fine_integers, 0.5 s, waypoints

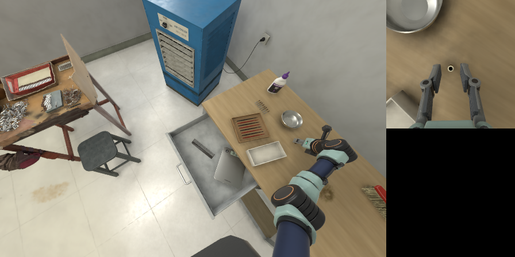R 166 -643 171, 27 -33 -90, -77 -63 0, 34. Base. Camera 251 -24 868, 33 -15 -93, -43 -90 0
16564,-64298,17116,26158,-12386,5871,3410,0,0,0

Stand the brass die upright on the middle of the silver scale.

17004,-64825,15682,26134,-12377,5874,3409,0,3,1
